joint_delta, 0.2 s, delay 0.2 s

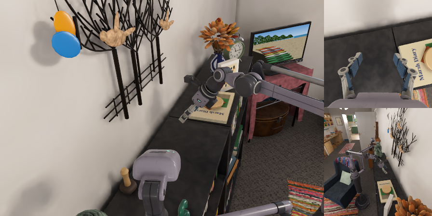R joints -15 4 90 14 58 159, 505 188 97, 46 34 -82, 55 -84 -3, 84. Camera -205 515 639, 80 -25 -54, -35 -93 -10

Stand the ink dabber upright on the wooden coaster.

R399455491512479495500
